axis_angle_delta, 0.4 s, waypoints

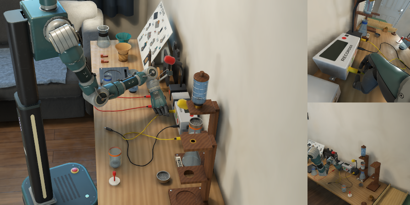R 547 -232 788, 38 -19 -90, -38 -93 4, 11, tips 18 29 107, 17 66 108, 6 44 74, -10 41 65, -22 40 59. Base. Camera -358 -1776 2175, 38 71 -59, 90 -44 4

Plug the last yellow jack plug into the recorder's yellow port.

position: 0.0 0.0 -0.1; gripper: 0.3; thumb: 0.0 0.5 0.0; index: 0.1 -0.5 0.0; middle: 0.0 0.0 0.0; ring: 0.0 -0.1 0.0; little: 0.1 -0.1 0.1
base: 0.0 0.0 0.0
